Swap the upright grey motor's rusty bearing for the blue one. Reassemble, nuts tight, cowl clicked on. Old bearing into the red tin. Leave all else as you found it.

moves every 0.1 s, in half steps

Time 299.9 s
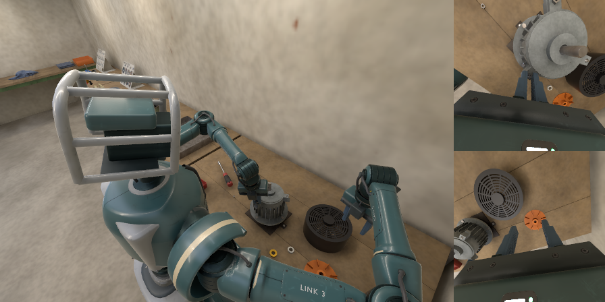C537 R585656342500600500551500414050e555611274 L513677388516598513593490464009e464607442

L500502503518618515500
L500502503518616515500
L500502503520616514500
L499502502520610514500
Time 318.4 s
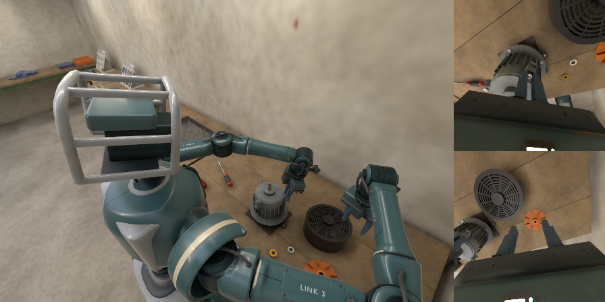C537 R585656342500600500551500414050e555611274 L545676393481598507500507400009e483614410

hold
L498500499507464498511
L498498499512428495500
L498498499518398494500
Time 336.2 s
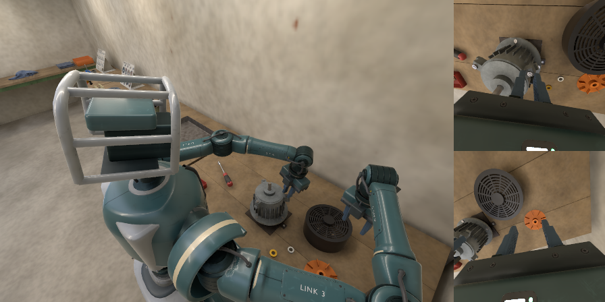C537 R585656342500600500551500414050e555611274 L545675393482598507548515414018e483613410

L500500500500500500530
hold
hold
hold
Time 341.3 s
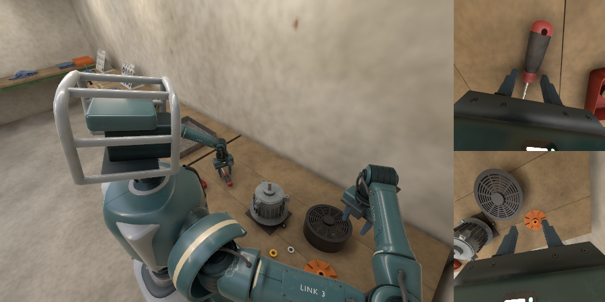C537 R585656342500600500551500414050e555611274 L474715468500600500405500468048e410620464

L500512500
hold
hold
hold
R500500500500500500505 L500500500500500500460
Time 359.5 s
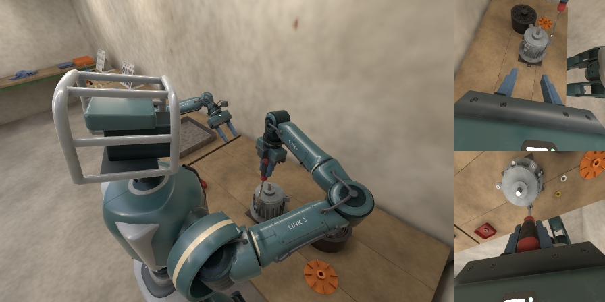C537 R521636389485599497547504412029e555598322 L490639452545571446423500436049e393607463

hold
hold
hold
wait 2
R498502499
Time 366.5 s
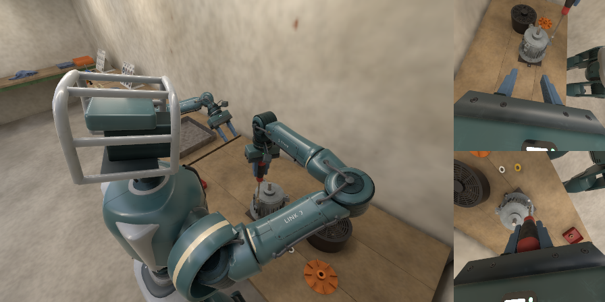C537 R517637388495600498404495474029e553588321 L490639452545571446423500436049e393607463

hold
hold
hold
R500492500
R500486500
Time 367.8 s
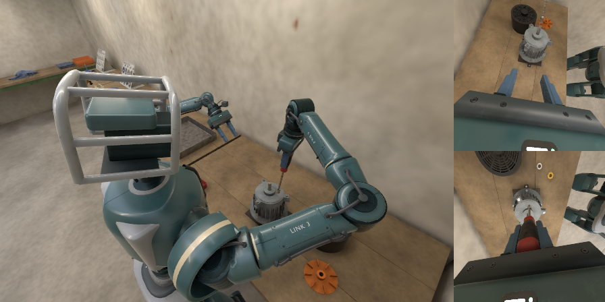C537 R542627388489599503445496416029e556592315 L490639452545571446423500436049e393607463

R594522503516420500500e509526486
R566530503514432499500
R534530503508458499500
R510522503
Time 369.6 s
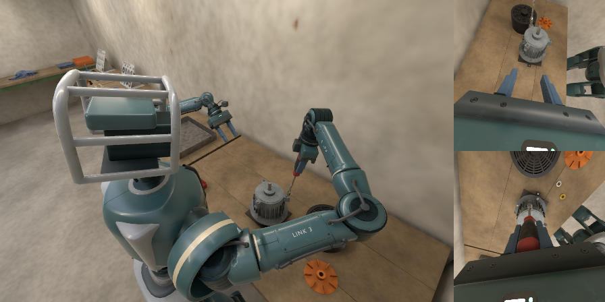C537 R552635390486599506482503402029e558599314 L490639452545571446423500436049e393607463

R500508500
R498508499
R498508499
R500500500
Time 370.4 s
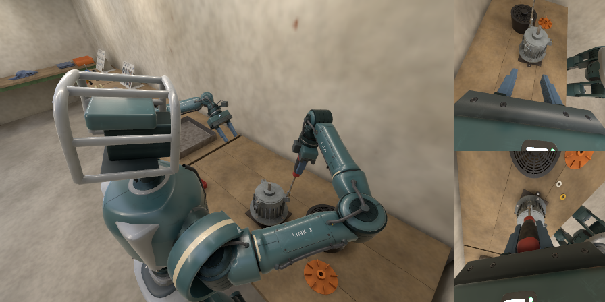C537 R552636390486599506482503402029e558599314 L490639452545571446423500436049e393607463

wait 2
R497502500
R496502502
R493502502
R492502504
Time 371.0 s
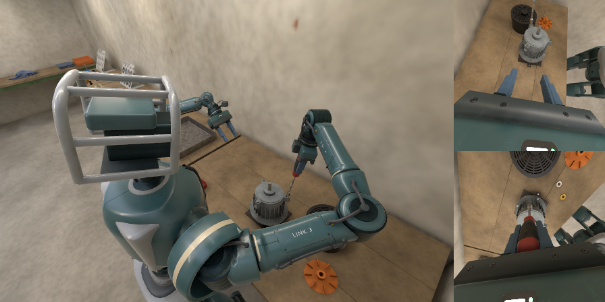C537 R552636390487599506482503402029e558599314 L490639452545571446423500436049e393607463

R492502504
R493502505
R495502506
hold
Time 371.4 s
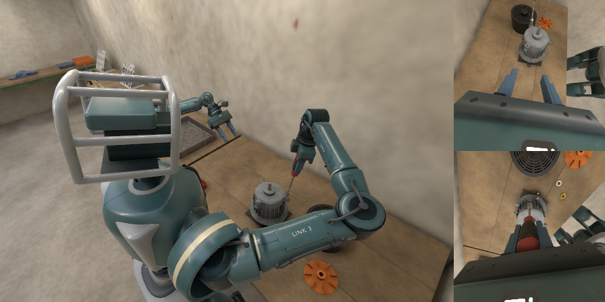C537 R551636391487599505482503402029e557599315 L490639452545571446423500436049e393607463

R495502503
R496502499
R495502496
R491500498500500500500
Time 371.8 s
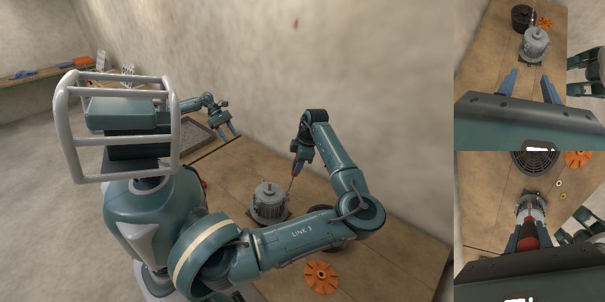C537 R550636391487599505482503402029e558599314 L490639452545571446423500436049e393607463

R479500506496500489500
R478498513493500486500
R485498508496500492500
hold
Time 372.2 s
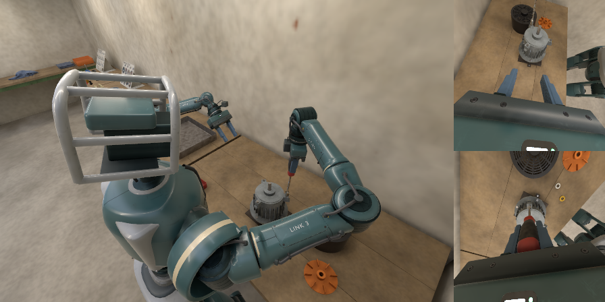C537 R547636392495600502482501402029e556597318 L490639452545571446423500436049e393607463

R500498500
hold
R500500503500510503500
R499502504499528502500
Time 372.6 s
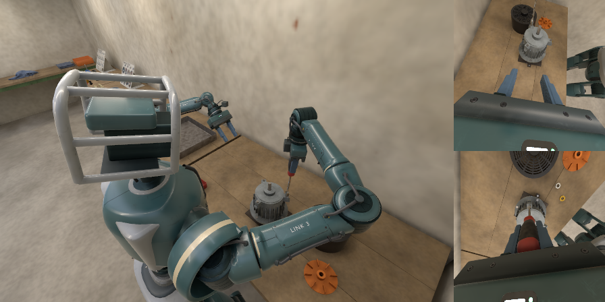C537 R547636392495600502480501402029e556597317 L490639452545571446423500436049e393607463

R497502503499546502500
R500504500500552503500
R503504503499552504500
R502504501499552504500
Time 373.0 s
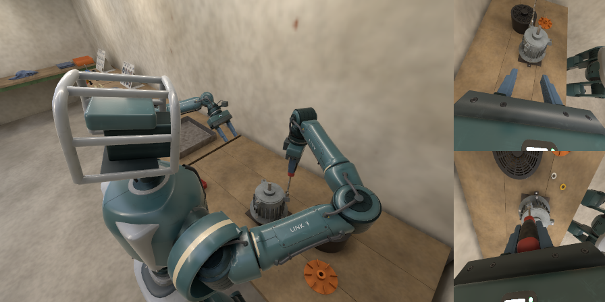C537 R547637392495600502448499415029e556597317 L490639452545571446423500436049e393607463

R502502504497554503500
R499502502499554502500
R499502502499552502500
R499502502499552502500
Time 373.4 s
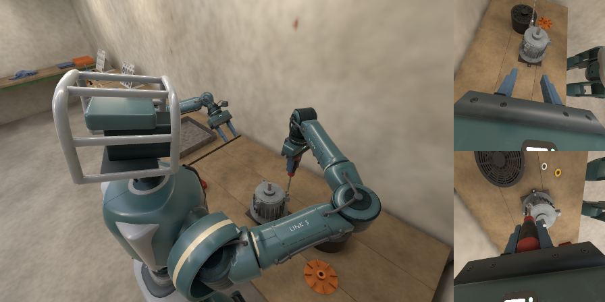C537 R547637392495600502420497441029e556596318 L490639452545571446423500436049e393607463

R502504504497552503500
R502504504497552503500
R501502498500554503500
R501502498500554503500
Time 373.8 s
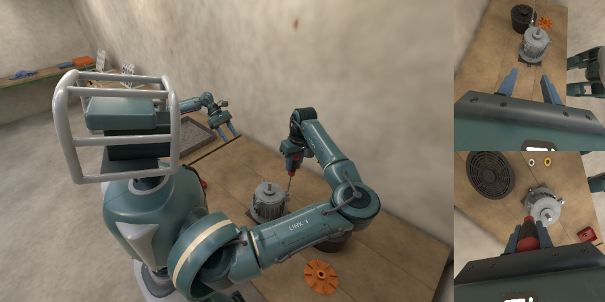C537 R548637392495600502403496474029e556595318 L490639452545571446423500436049e393607463

R506502500499554504500
R502502501497554503500
R502504501497556503500
R503502500497556503500
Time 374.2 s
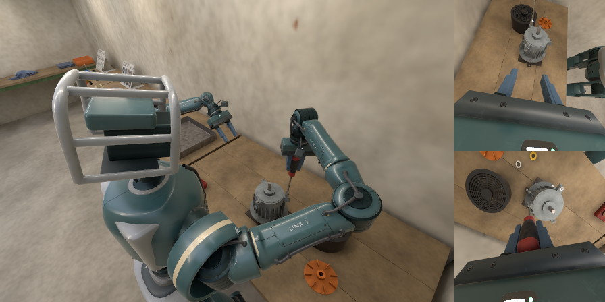C537 R548637392495600502400495507029e556595317 L490639452545571446423500436049e393607463

R502502501497550503500
R500502500499538502500
R502504501499526502500
R503504500500522503500
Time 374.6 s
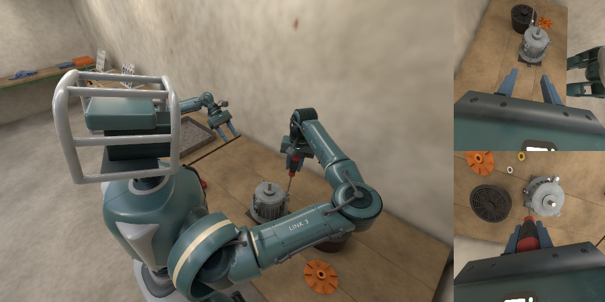C537 R548637392496600502407495536029e556594317 L490639452545571446423500436049e393607463

R503502500500522503500
R503502500500522503500
R503502500500522503500
R502502501499524502500
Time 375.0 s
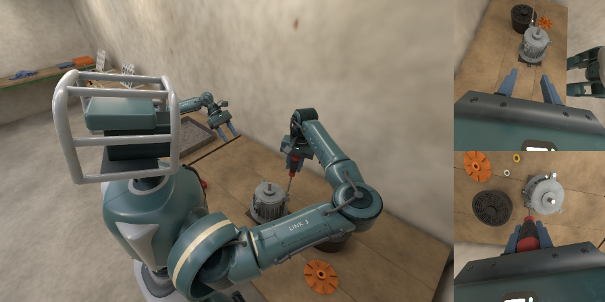C537 R548637392495600502412495547029e556594316 L490639452546571446423500436049e393607463

R502504501499524502500
R502502501499522502500
R503502500500522503500
R503502500500522503500
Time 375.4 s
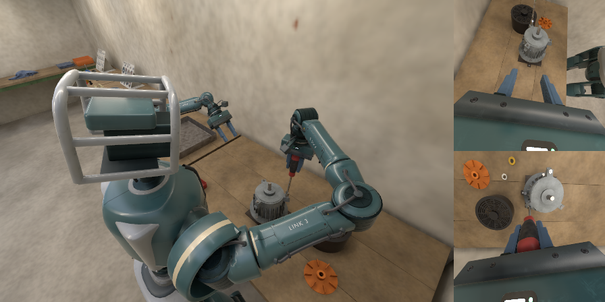C537 R548637392495600502419495558029e556594317 L490639452545571446423500436049e393607463

R502502501499524502500
R500500500500496500500
hold
hold
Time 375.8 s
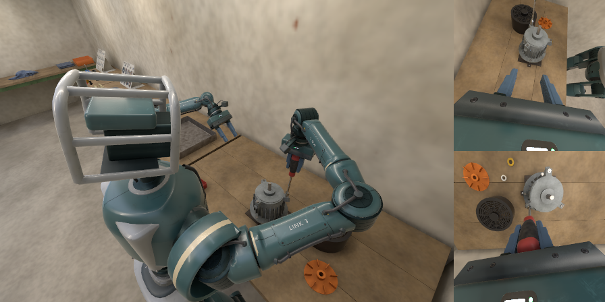C537 R548637392495600502420495559029e556594317 L490639452545571446423500436049e393607463

hold
hold
R500494500
R500488500
R500480500
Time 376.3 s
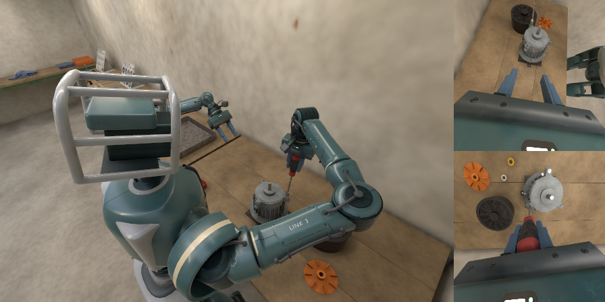C537 R548636392495600502420495559029e556593317 L490639452545571446423500436049e393607463

R503474500502496501500
R500456503506474502500
R494440500515450504500
R478432505520432504500
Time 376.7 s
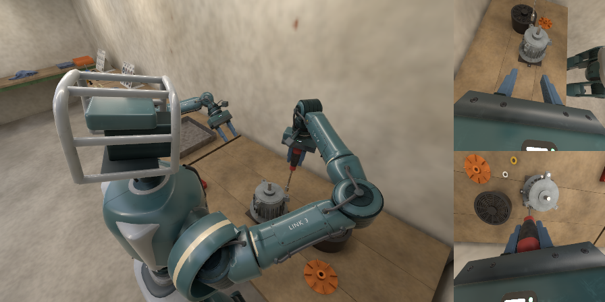C537 R548627392492600505410491544029e555591316 L490639452545571446423500436049e393607463

R465436504526422503500
R450456510529414503500
R436476514531408500500
R421500517535404496500
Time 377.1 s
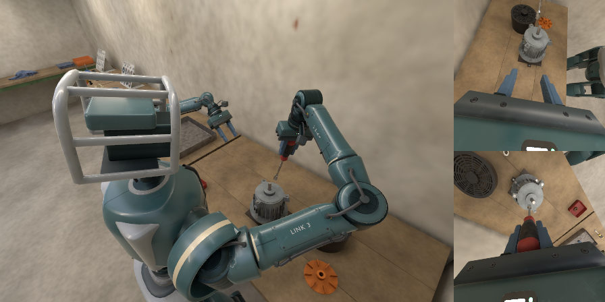C537 R538618394483597517402486483029e556592315 L490639452545571446423500436049e393607463

R413516516541402492500 L498500496
R416530513546402489500e511546491 L495494478
R419538513548402486500e510552488 L489486454
R420542514550404482500e508556494 L479476425
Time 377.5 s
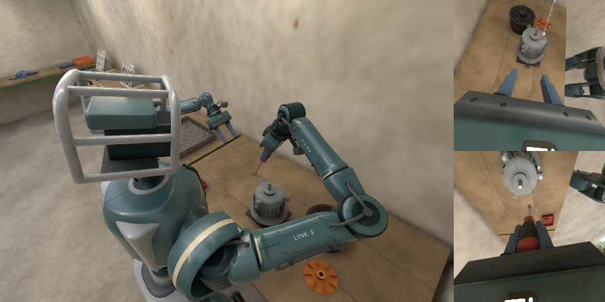C537 R521623398473591532438509422029e558601314 L489637447545571446423500436049e391607463

R425546515551408480500e505560497 L472472403
R427550512553414477500 L469478390
R428554510553420474500 L473488389
R433552511552426473500 L487504400
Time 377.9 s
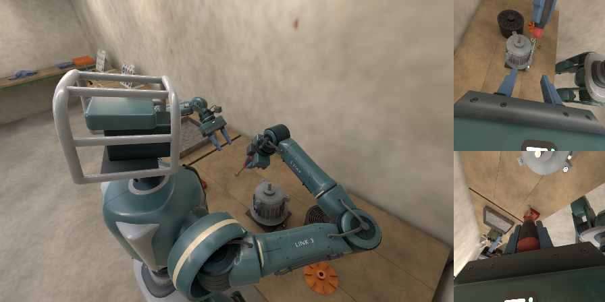C537 R505634400464582544498547412029e558614313 L484633426546571447424501435049e384606461

R440550512549432473500 L502520420
R455540509545440475500 L514532443
R469528505539452478500 L519534461
R485514503524472487500 L519530474
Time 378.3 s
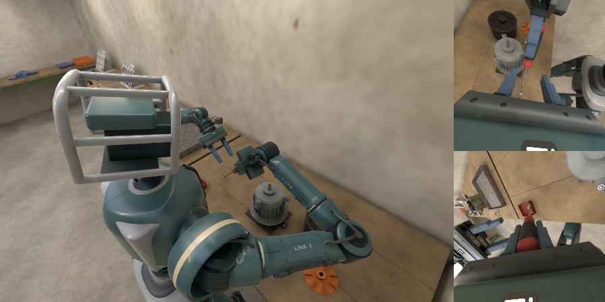C537 R495642402456574552542567440029e557624313 L486638413546571446424500436049e388606462

R494506500 L518528479
R499500502501498498500 L521532476
L523536472
R500498500 L523532475
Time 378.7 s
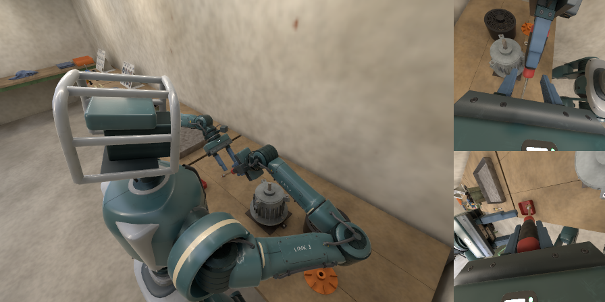C537 R494643403456573552547568445029e557625313 L490645408546571446423500436049e394608463

L518528479
L510516488
hold
hold
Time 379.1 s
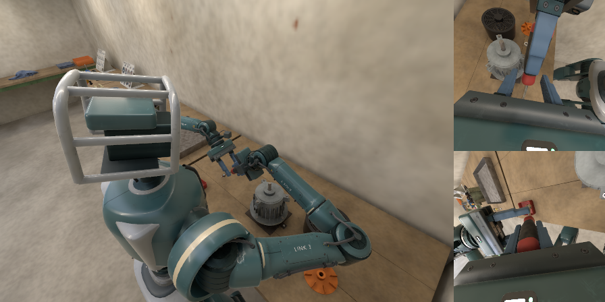C537 R494643403456573552547568444029e557625313 L492649405546571446423501436049e398609464

L499500502500500500460
L500500500500500500460
L500500500500500500460
L500500500500500500466
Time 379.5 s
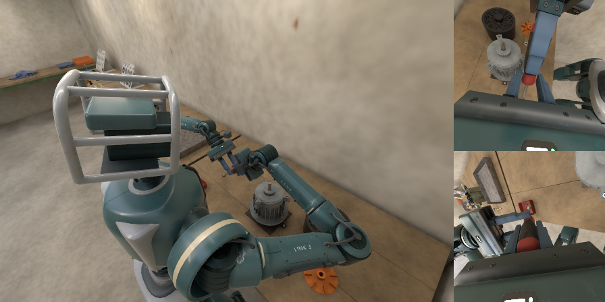C537 R494643403456573552547568444029e557625313 L492649405546571446423501436030e398609464

hold
hold
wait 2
R503500500500500500517
hold
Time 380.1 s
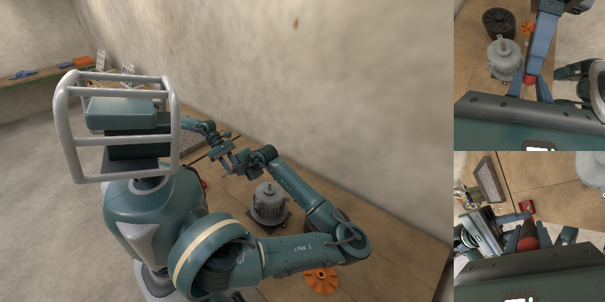C537 R494643403456573552547568444033e557625313 L492649405546571446424500436027e398609464

hold
hold
hold
hold
R502494494
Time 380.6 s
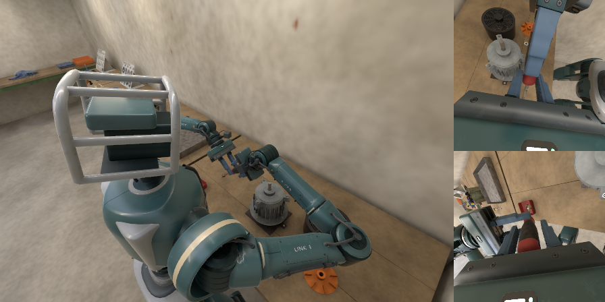C537 R494643402456573552547568444046e557625313 L492649405546571446423500436027e398609464

R511480483
R522464474
R530454468
R530452465
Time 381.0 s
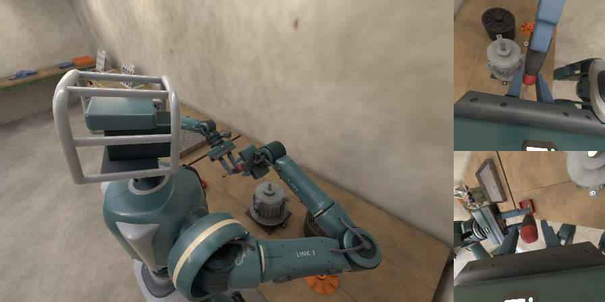C537 R499635397456573552547569444046e558622307 L492649405546571446423501436027e398609464

R528454466
R527478465497500497500 L497510510503502503500
R528520458489500491500 L491530532513504506500
R530564449483500486500 L485552558521508510500e490498499
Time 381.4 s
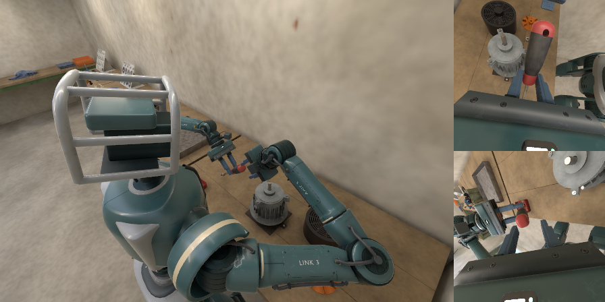C537 R505634389459577549550564441046e559619300 L491653409542575449422502437027e398609464

R535596440479500482500e498510443 L479570581527510512500
R537610434477500481500 L476580597531512513500
R537616432476500479500 L472584605534512516500
R537618432472500477500 L471584606534514518500
